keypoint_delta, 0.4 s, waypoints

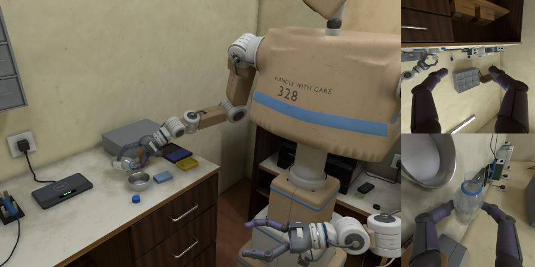R -289 584 936, -81 46 -37, -39 -89 -24, 42, tips 0 -31 145, 0 28 146. L 122 561 540, -95 24 18, -20 -5 -98, 80, tips 0 49 146, 0 -48 146. Camera 1431, 0 44 90, 100 0 0

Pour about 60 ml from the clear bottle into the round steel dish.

R506514496480475509499500508t500528490i500460482 L500500500499500496501500505t500500500i500499500
